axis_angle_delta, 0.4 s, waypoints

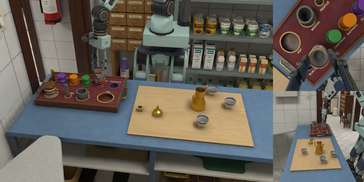R 432 -292 133, 12 -7 -99, -55 -84 -1, 53. Base. Camera 1681 76 904, -81 -11 -58, -14 99 0

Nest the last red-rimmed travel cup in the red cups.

position: 0.0 0.0 -0.3; rotation: -0.99 -0.11 0.04 0.3; gripper: 4.3
base: 0.0 0.0 0.0
